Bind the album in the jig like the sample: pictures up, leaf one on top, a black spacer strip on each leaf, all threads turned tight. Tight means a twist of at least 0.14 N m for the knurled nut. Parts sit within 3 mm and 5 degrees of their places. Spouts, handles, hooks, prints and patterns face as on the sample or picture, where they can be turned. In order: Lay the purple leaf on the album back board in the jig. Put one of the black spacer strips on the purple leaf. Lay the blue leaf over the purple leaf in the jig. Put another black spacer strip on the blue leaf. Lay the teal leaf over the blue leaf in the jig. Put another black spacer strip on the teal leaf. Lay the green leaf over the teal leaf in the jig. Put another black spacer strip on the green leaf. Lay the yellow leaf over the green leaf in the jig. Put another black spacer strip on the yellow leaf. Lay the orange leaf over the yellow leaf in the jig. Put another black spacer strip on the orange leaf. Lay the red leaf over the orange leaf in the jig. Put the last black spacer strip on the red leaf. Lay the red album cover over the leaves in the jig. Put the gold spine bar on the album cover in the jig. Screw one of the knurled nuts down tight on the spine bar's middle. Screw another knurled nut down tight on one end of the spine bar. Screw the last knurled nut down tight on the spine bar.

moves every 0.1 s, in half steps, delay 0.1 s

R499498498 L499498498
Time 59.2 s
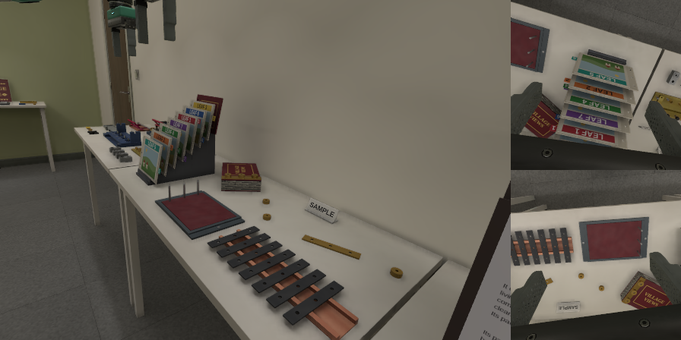C518 R447485407499600500428500570110e490442325 L394489483500600501429499570110e305437504

B502504500
B507514500
L496500502 B513526500
B519538500
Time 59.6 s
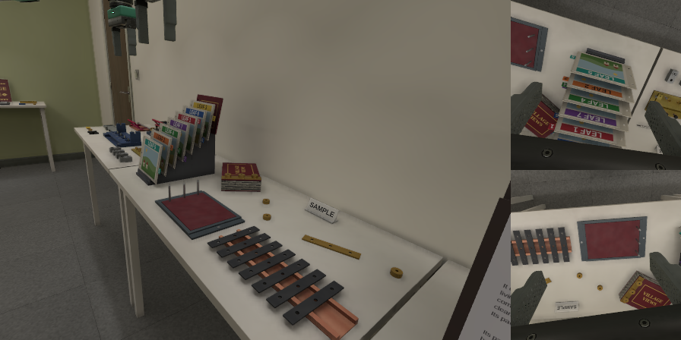C518 R446485409499600500428499570110e489442327 L394488485499600501429499570110e304437506

B523547501
B525552501
R495498498 B525552501
B524549500
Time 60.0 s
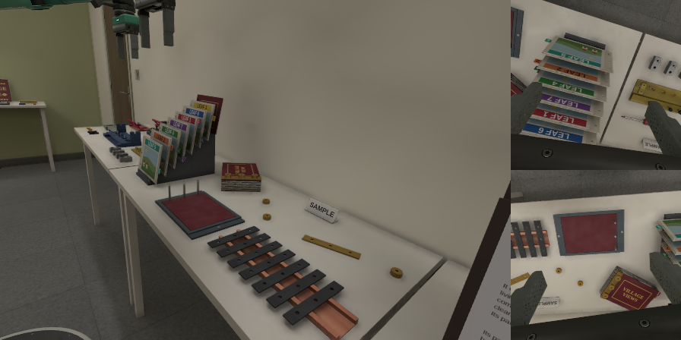C518 R437485434499600499428500569110e482442348 L385490510499600500429500570110e296437527

B521542500
B516533501
B510521501
hold
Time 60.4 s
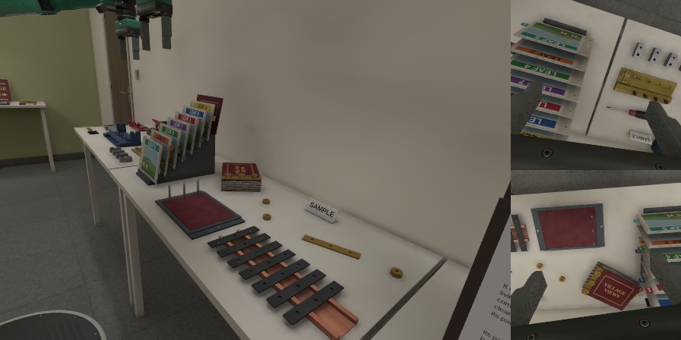C518 R431485452499600499428500569110e475442367 L378489527500600500429500570110e289437546

hold
hold
hold
hold
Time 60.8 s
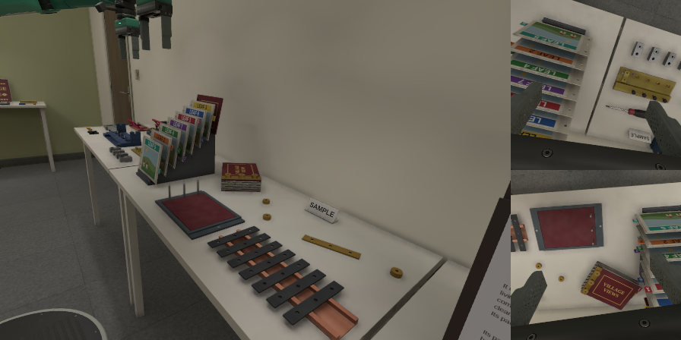C518 R431485450499600500428499569110e474442369 L378488526499600501429499570110e289437548

hold
hold
hold
hold
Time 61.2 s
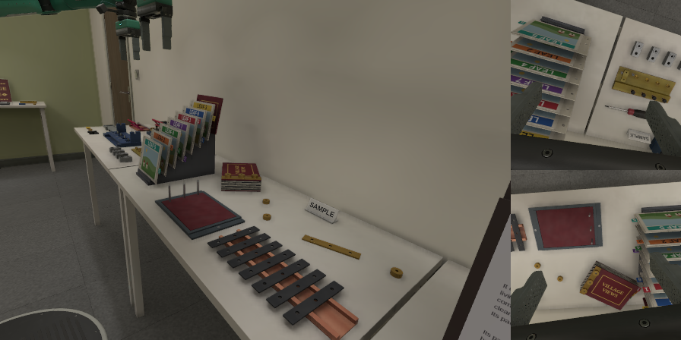C518 R430485452499600500428500569110e474442370 L378489528499600500429499570110e288437548

hold
R499500498 L499500498
R498508501e500512504 L498510501e504512500
R497524499e500526504 L497524499e504526500
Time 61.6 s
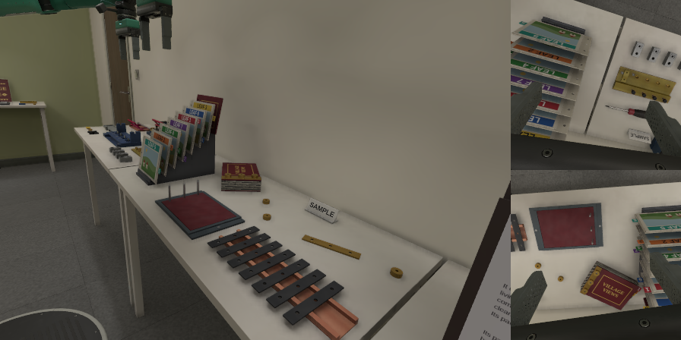C518 R431485451499600500428500569110e474442370 L378489527499600500429499570110e289437548

R499538498e501540502 L497538499e504540500
R499548498e501548502 L499546498e504548500
R499552498e502552504 L499552498e505550502
R497542499e502544504 L499542498e504542500
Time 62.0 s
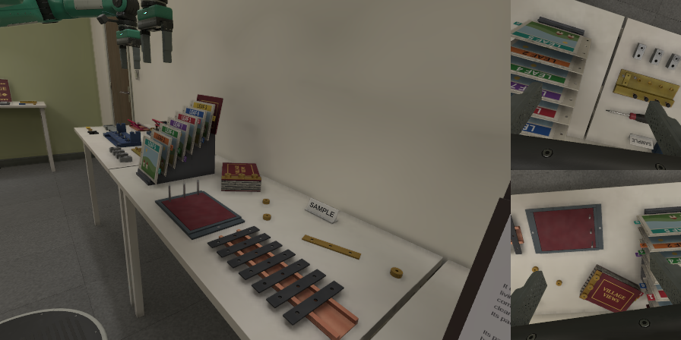C518 R431495452499600500428500569110e474449370 L378499527499600500429499570110e289445548

R496536497e499540503 L496536497e504540500
R496538497e501542502 L496538497e504542500
R498536496e501540502 L499536498e504540500
R499534498e499538503 L499534498e504538500
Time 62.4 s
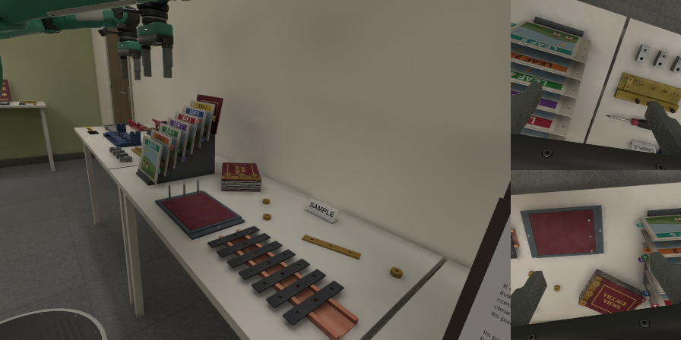C518 R430504451499600500428500569110e474459370 L378508527499600500429499570110e288454548

R499528498e499536503 L499528498e504538498
R499516498e499524503 L497514499e504526498
R497502499
L498498496
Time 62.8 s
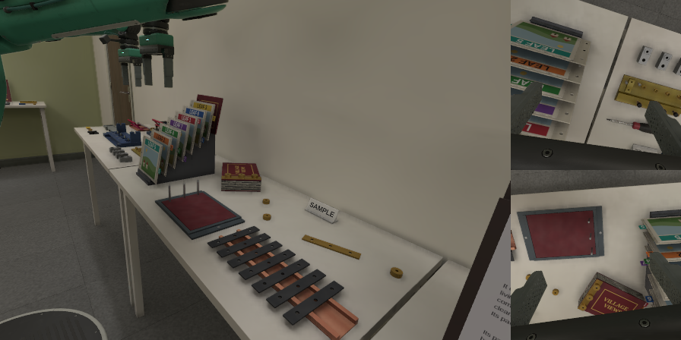C518 R431509452499600500428500569110e474465370 L378513528499600500429499570110e288461548

L498500496
hold
hold
R501504502500504504500
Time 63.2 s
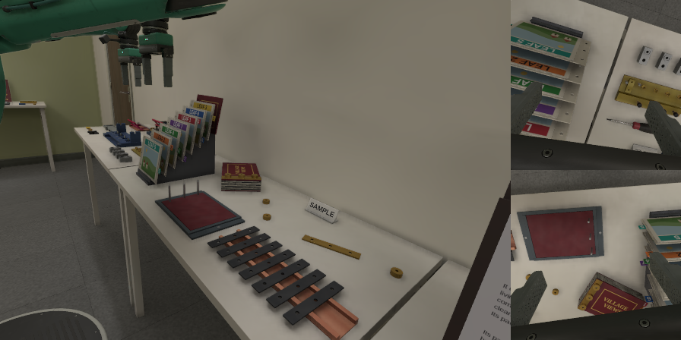C518 R431509452499600500428500569110e474465370 L378513527499600500429499570110e288461548

R501510506500510513500
R500520513498518523500
R500528520497526532500
R502532523498532538500
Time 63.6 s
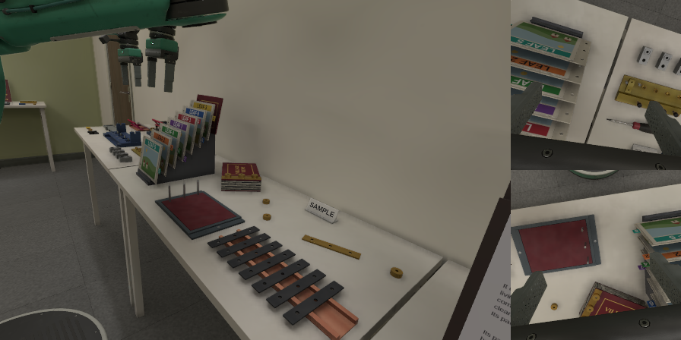C518 R431512454486599499436492576110e475468370 L378513527499600500429499570110e289461548

R503532525498532538500
R503532525498532538500
R502530528498532538500
R503530530499532540500
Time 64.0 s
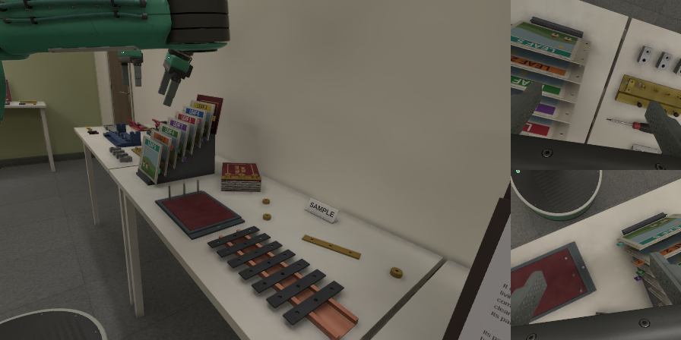C518 R432519460458591504461478590110e476478368 L378513527499600500429499570110e288461548

R505530529498532538500
R506532531498532538500
R506530531498532538500e499542498
R508530532499532540500e498544492
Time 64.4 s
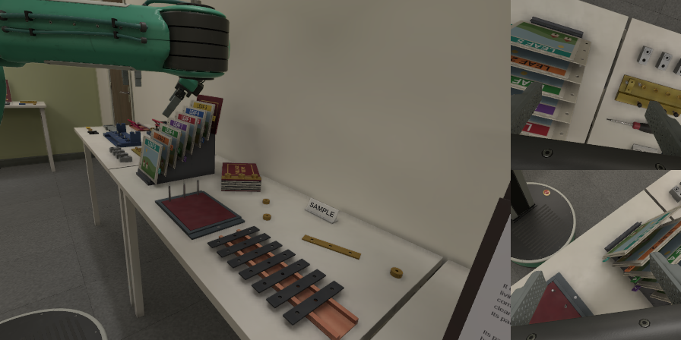C518 R433526467435575515492473596110e477488366 L378513527499600500429499570110e288461548

R508530532498532538483e497546495
R508532532498532538500
R510528535498532538478
R510530535498532538500
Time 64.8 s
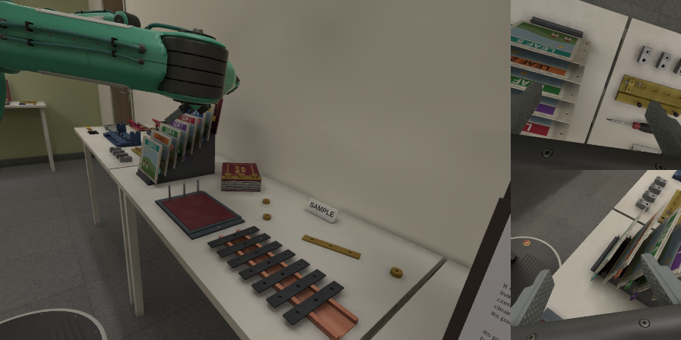C518 R436533475422554532523477595083e476498364 L378513527499600500429499570110e288461548

R512530534499532540483
R514532533499532540500
R514532535498532538482
R515532537496532539500
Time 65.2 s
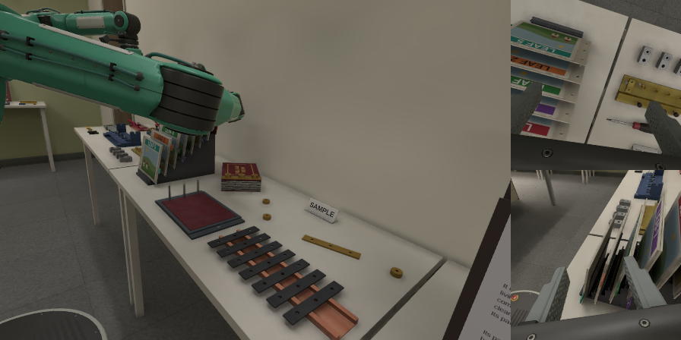C518 R439540483419530550550490586048e474510363 L378513527499600500429499570110e288461548

R517532536496534539484
R517534536498534538500
R517532536499532536493e480554505
R515526528498526529500
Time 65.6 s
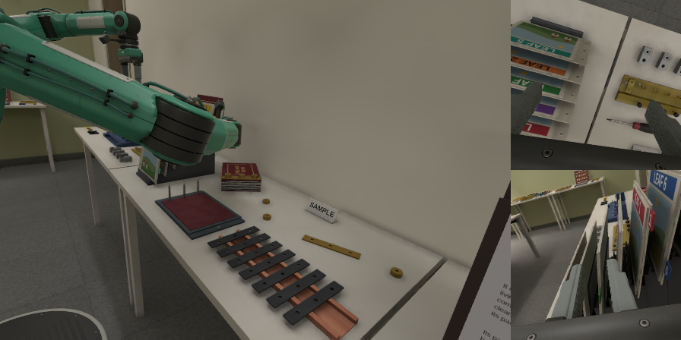C518 R443547491428508569569510571017e470523362 L378513527499600500429499570110e288461548

R509518520499518522500
R504510509500510513500
R501502502
hold
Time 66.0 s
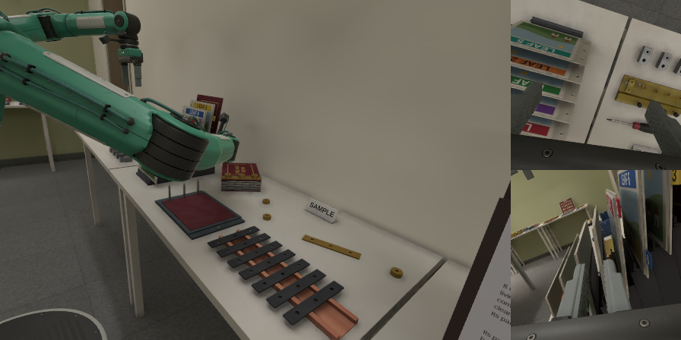C518 R445551495436499577575522563017e467530363 L378513527499600500429499570110e288461548

hold
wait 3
R496496497
hold
hold
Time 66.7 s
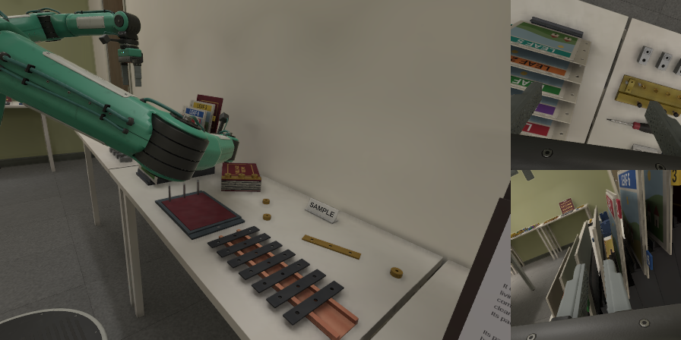C518 R445551495436499577575521563017e467530362 L378513527499600500429499570110e288461548

R489496514
R479494530502502499500
R469496543
R461496549
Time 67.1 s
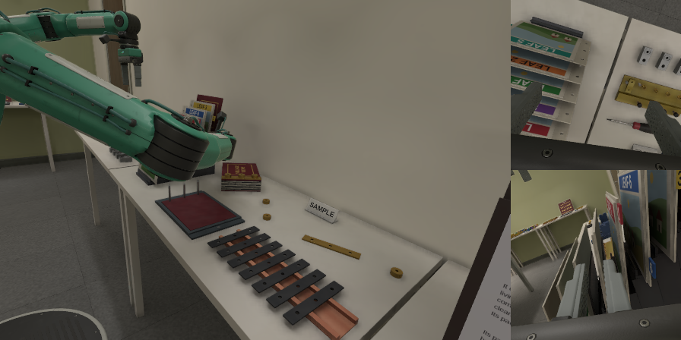C518 R442550499436499577575521562017e467531365 L378513527499600500429499570110e288461548

R458496551
R457496549
R461498545e493502550
R465498539
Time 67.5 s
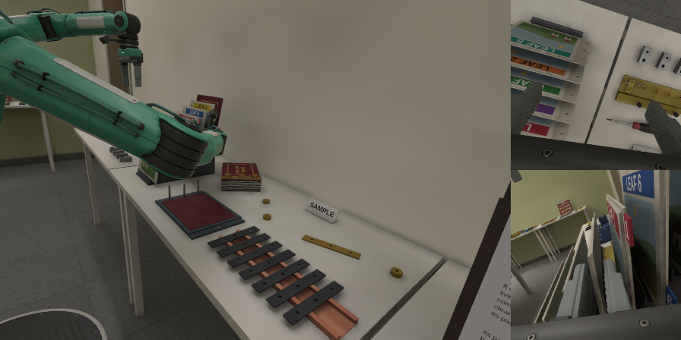C518 R433550511436499577575521563017e465533375 L378513527499600500429499570110e289461548

R476498524
R487498510
R496498502
hold
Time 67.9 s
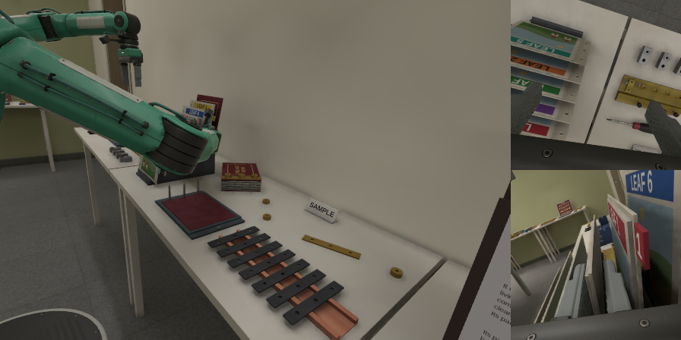C518 R429550516436499577575521562017e464534381 L378513527499600500429499570110e288461548

R499498498500500500483
hold
hold
hold
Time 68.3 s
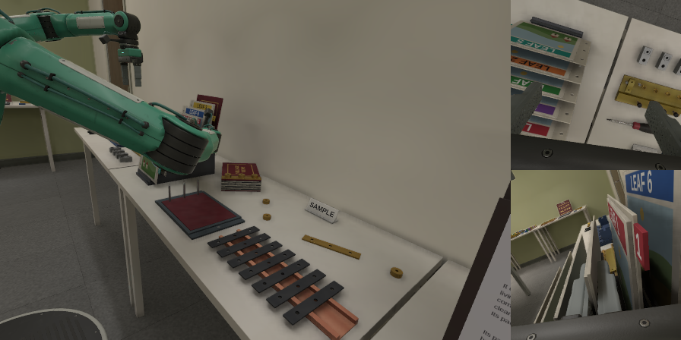C518 R429550516436499577575521562005e464534381 L378513527499600500429499570110e288461548

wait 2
R506490489
R517484474
R533488453
R548494433
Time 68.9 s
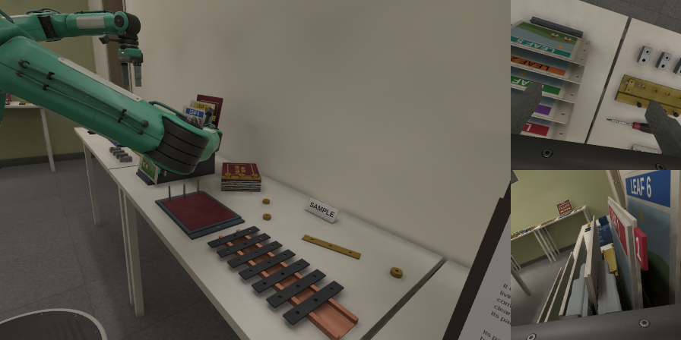C518 R431548513436499577575521562005e465532378 L378513528499600500429499570110e288461548

R559496419
R565498417
R564500415e510478436
R566498416
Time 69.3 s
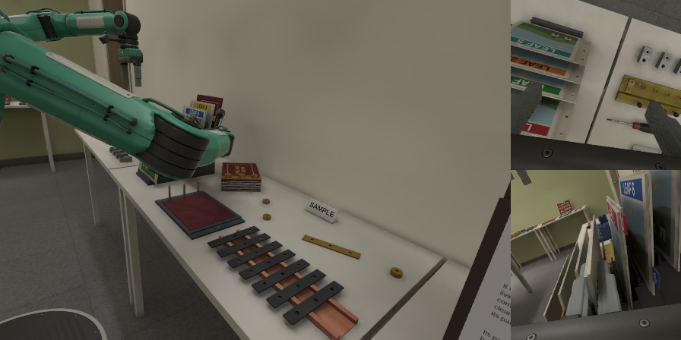C518 R444548497437499577575521562005e467530364 L378513527499600500429499570110e288461548

R566496416
R566498414
R566500414498500501500
R564502419494500505500
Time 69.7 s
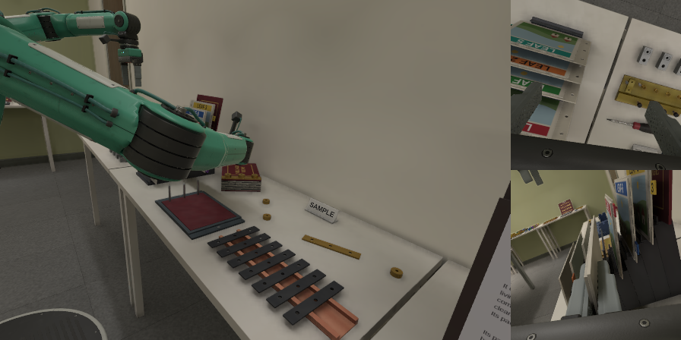C518 R459548479436499577575521562005e468525349 L378513527499600500429499570110e288461548

R547506440487500515500
R526510461480502523500e503484488
R515512475475502527500e504484494
R512510479473502528500
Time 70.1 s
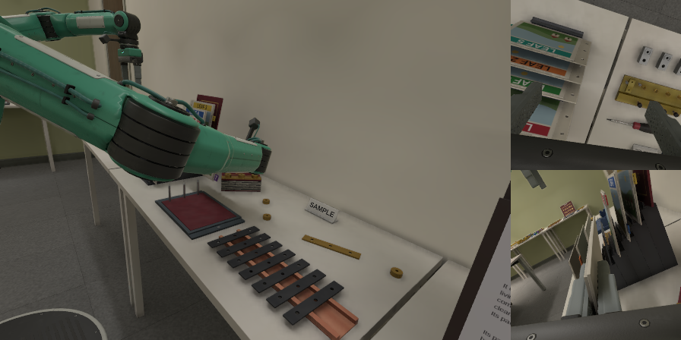C518 R470550466437500578573534559005e468521341 L378513527499600500429499570110e288461548

R509514478473502528500
R511516477475502527500
R510518475475502527500
R508520474475502527500
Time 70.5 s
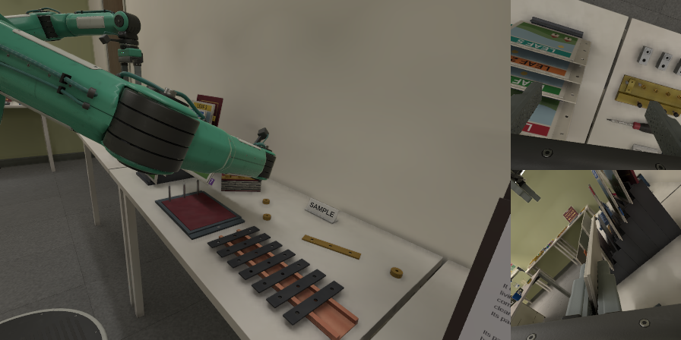C518 R473553461438502578563560549005e468519339 L378513527499600500429499570110e289461548

R508522474475502527500
R507524472475502527500
R506524471475502527500
R504526471474502525500
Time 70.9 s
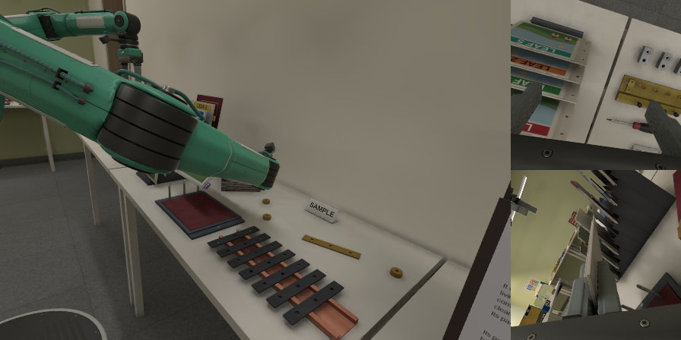C518 R475558455438504578549580535005e468518337 L378513527499600500429499570110e289461548

R503528470474500525500e502492499
R500530467475500527500
R500532467475502527500
R499534465475502527500
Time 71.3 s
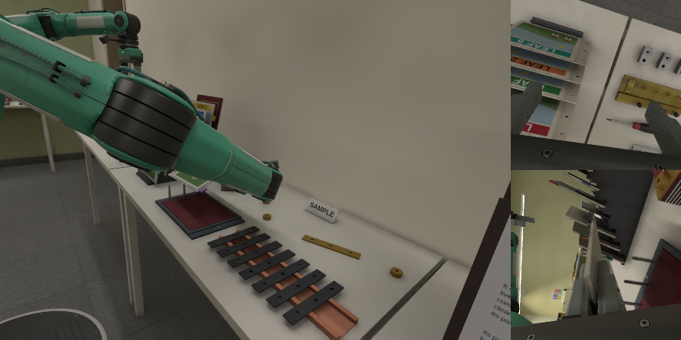C518 R476566448438506578529594515005e468517335 L378513527499600500429499570110e289461548

R497538461475502527500
R496538464476502524500
R495530471480502518500
R495520480486500513500
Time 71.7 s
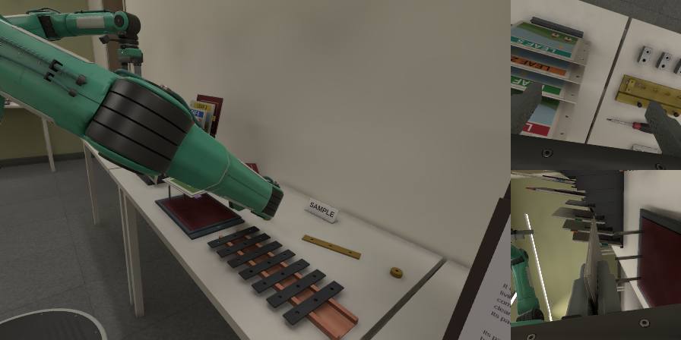C518 R477573441437508578512599499005e467517333 L378513527499600500429499570110e289461548

R496510491
hold
R498498501500500500500
hold
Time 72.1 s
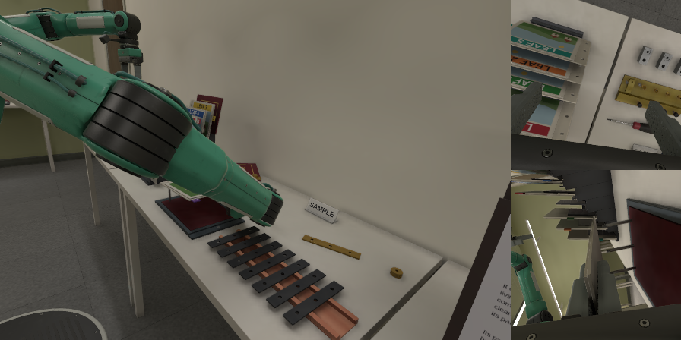C518 R476577438437509577506600493005e467518333 L378513527499600500429499570110e289461548

hold
R498504501
R498510501
R498512501
R498510501
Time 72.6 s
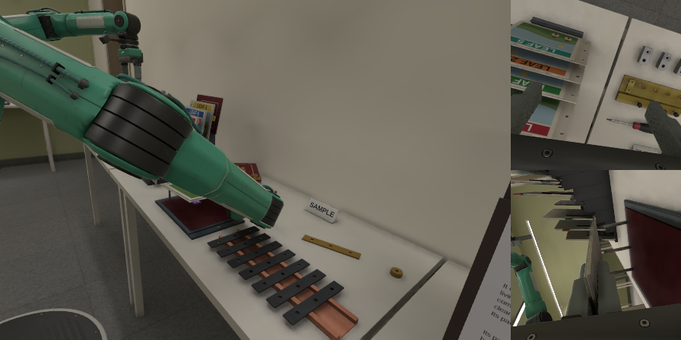C518 R476578438437509577505600493005e467519334 L378513527499600500429499570110e289461548

R497510499
R497512499
R497514499
R498514501
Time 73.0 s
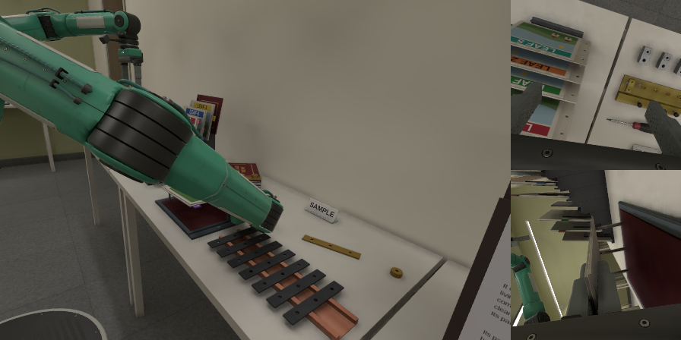C518 R477581438437509577505600493005e466520335 L378513527499600500429499570110e289461548

R498508501
hold
hold
hold
R497500499496500497500
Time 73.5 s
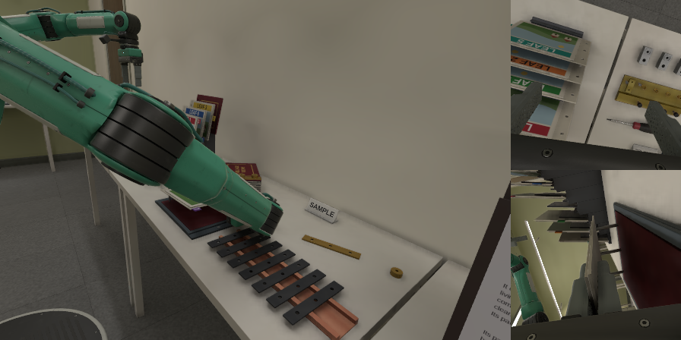C518 R477583439437509577506600493005e466522336 L378513527499600500429499570110e289461548

R498504501493500494500
R496504502492500493500
R496504500492500493500
R496506502492500493500
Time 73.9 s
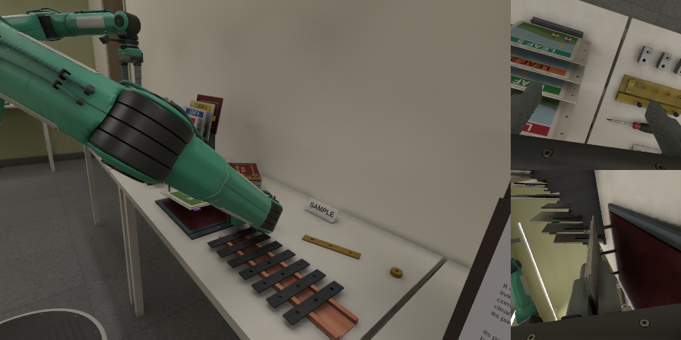C518 R476584439437514577509599489005e467521336 L378513527499600500429499570110e289461548

R496506502490500494500e507488506
R496504502491500495500
R496502502493500494500
R496502500
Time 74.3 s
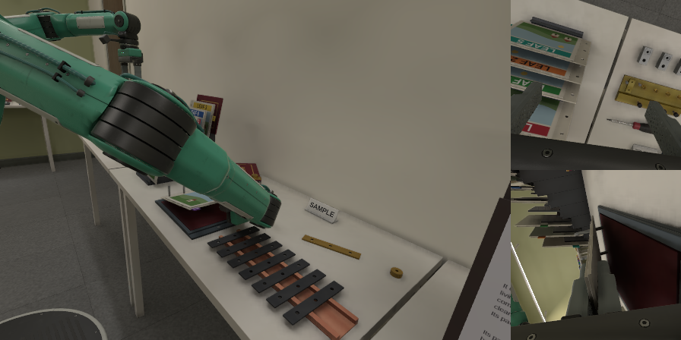C518 R476586439438522575513598483005e468518335 L378513527499600500429499570110e289461548

hold
hold
hold
R498496501500500500540
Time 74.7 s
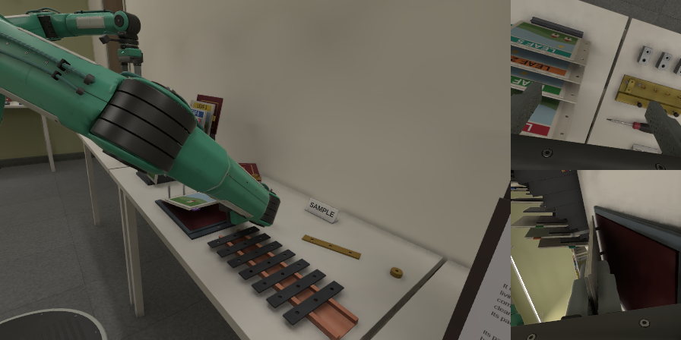C518 R476586439438524575515597481005e468517335 L378513527499600500429499570110e289461548

R498496501500500500540
R498498501500500500540
R497498499500500500525
hold
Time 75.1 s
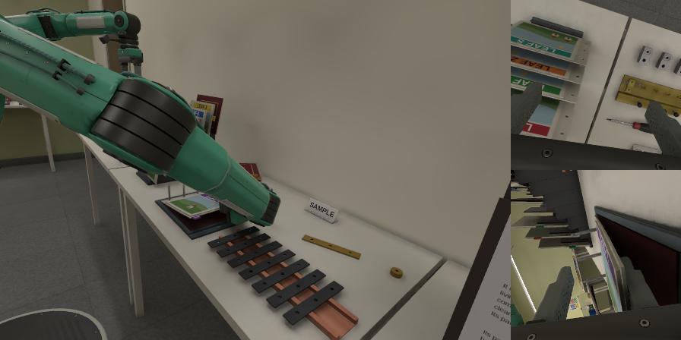C518 R476586439438524575515597481058e468518335 L378513527499600500429499570110e289461548

hold
hold
hold
R510498484
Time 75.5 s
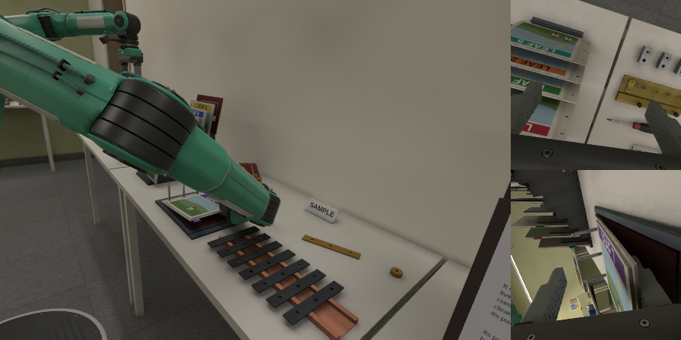C518 R476586439438524575515597481064e468517335 L378513527499600500429499570110e289461548

R524498467
R534498455
R538496449
R538486449499500498500
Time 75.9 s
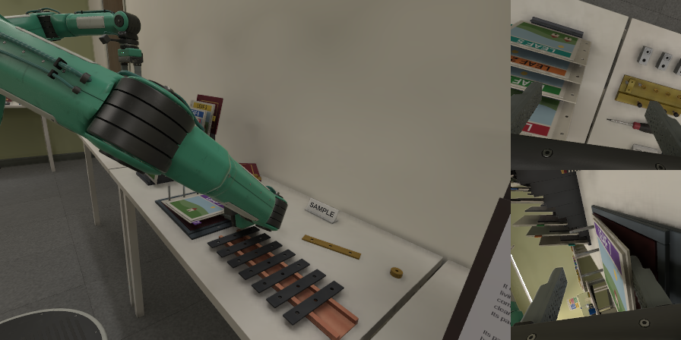C518 R481586433438524575515597481064e467517334 L378513527499600500429499570110e289461548

R533478453496500495495
R522484461482500484500
R511498466468500473492
R504506471460500466500e502444472
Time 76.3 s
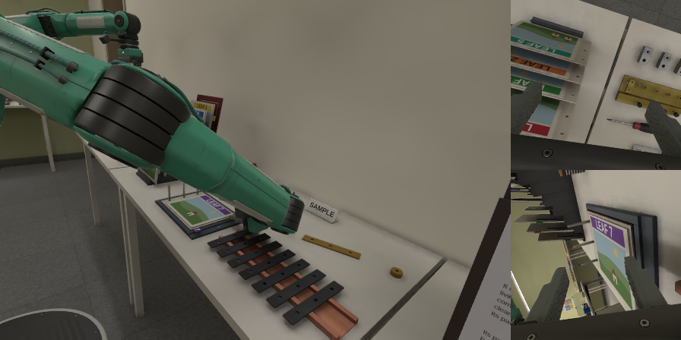C518 R488584423440532573520595475059e467512329 L378513527499600500429499570110e289461548

R504510471457500465495
R504512471457500465500
R504512471457500465495
R506508471457500465500
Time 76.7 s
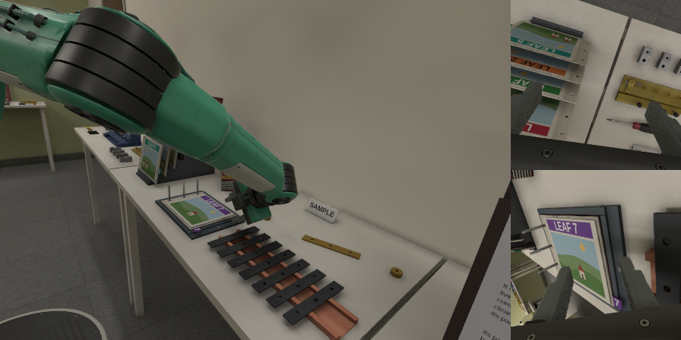C518 R490586417453566558542575448050e466501322 L378513527499600500429499570110e289461548

R508506470457500465495
R508506470457500465500
R507506468457500465495
R507504468460500466500e510478517
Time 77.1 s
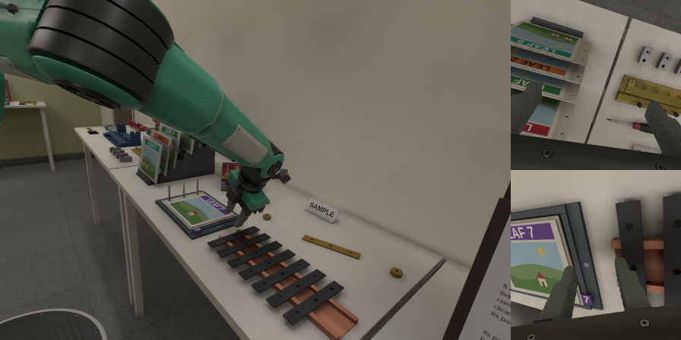C518 R491588411474591533557542430040e466495320 L378513527499600500429499570110e289461548

R508502470461500468500e512486525
R509500478468500473500e512496525
R504500485478500482500e510498522
R502498490489500490500
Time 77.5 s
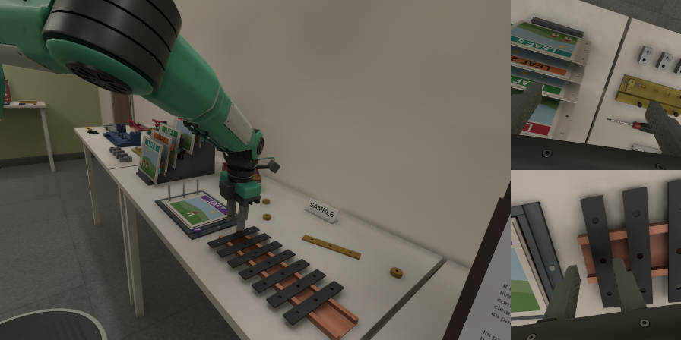C518 R493590404496600506563507423035e468492323 L378513527499600500429499570110e289460548

R498496496496500497497
R497498499500500500497
hold
hold
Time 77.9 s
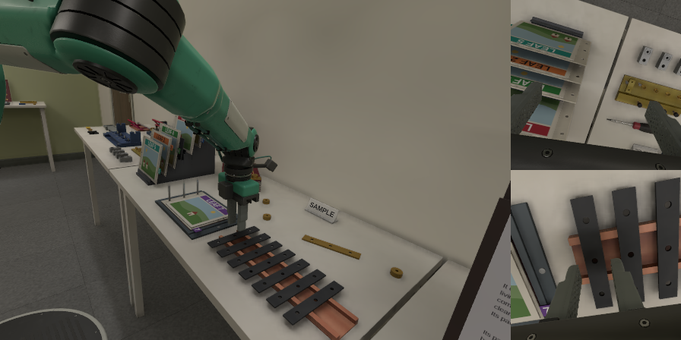C518 R494590403500600501563500422032e468492324 L378513527499600500429499570110e289461548

hold
hold
R497510499
R496522500500498500500
R496528500
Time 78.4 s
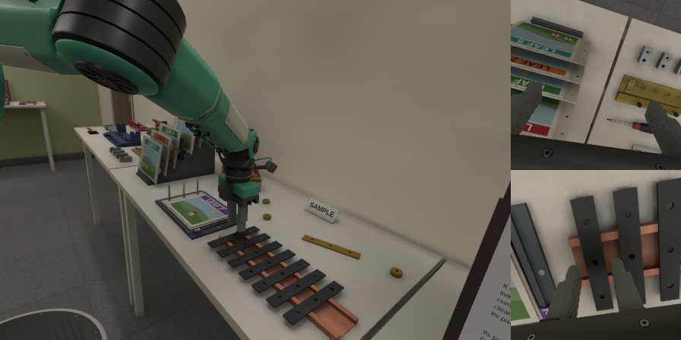C518 R494591403500600501563501422032e468492324 L378513527499600500429499570110e289461548

R496526500
R497518499
R498510501500500500500
hold
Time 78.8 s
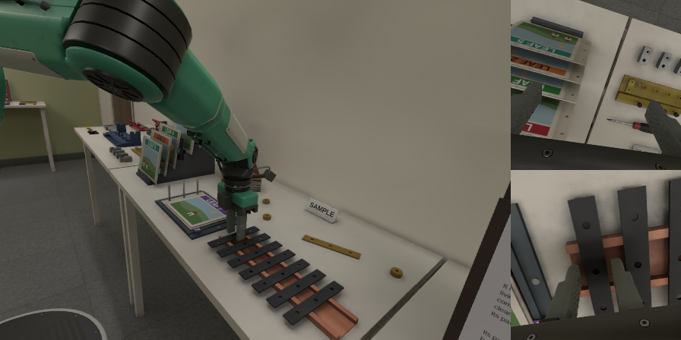C518 R494597403500600501564501423032e469494326 L378513527499600500429499570110e289461548

R497500499
R497498499500500500468
hold
hold
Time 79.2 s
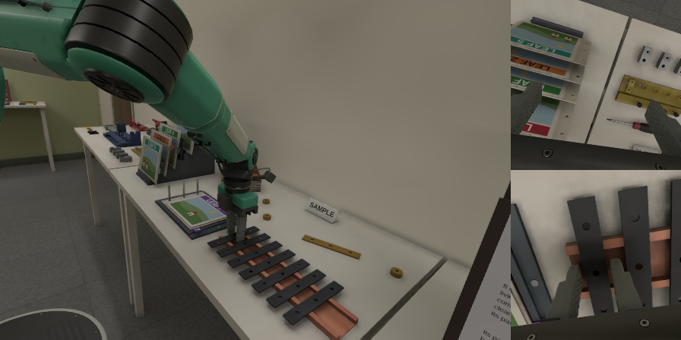C518 R493597403500600501564501423024e469494326 L378513527499600500429499570110e289461548

hold
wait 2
R496482502
R492464506
R479448521
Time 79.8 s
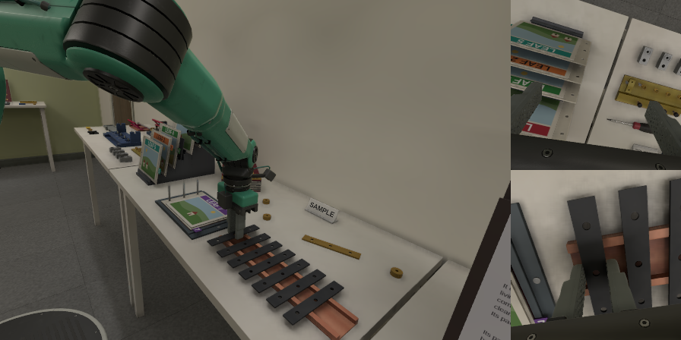C518 R493595404500600501564501423023e469494326 L378513527499600500429499570110e289461548

R464440537
R452444553e512482525
R445452566
R439472573
